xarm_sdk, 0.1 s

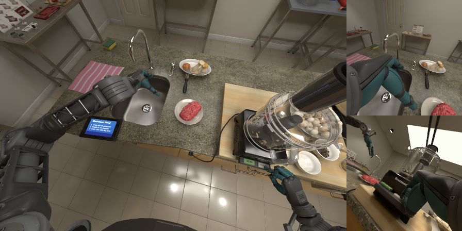R 289 -406 1030, 69 34 -64, 57 28 77, 0, tips 21 44 80, 17 47 124, 6 44 74, -10 40 67. L 563 162 1162, 31 -53 -79, -86 -51 0, 96, tips 15 12 123, 21 -104 125, 4 -106 126, -13 -107 122. Base. Camera 219 10 1599, 41 7 -91, 17 -99 0
right.set_servo_cartesian([289.3, -405.7, 1029.7, 129.6, -0.2, 116.2])
right.set_gripper_position(0)
right.move_thumb(20.7, 44.1, 80.2)
right.move_index(17.4, 46.9, 124.2)
right.move_middle(6.3, 43.7, 74.3)
right.move_ring(-9.9, 40.4, 66.5)
left.set_servo_cartesian([563.0, 161.7, 1161.5, -179.8, -37.7, -59.8])
left.set_gripper_position(850)
left.move_thumb(15.5, 11.9, 123.1)
left.move_index(20.9, -104.4, 124.7)
left.move_middle(4.0, -106.2, 125.6)
left.move_ring(-12.6, -106.8, 121.7)
base.move(0.0, 0.0, 0.0)

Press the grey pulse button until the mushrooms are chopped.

right.set_servo_cartesian([289.2, -405.5, 1028.9, 129.7, -0.2, 116.2])
right.move_thumb(20.7, 44.3, 80.2)
right.move_index(17.3, 49.2, 125.3)
right.move_middle(6.3, 43.1, 74.4)
right.move_ring(-9.9, 40.4, 66.4)
left.set_servo_cartesian([562.9, 161.9, 1161.5, -179.8, -37.7, -59.8])
left.move_thumb(15.4, 12.0, 123.4)
left.move_index(20.9, -106.2, 124.7)
left.move_middle(4.0, -106.0, 125.6)
left.move_ring(-12.8, -106.5, 121.5)
base.move(0.2, 0.0, 0.0)
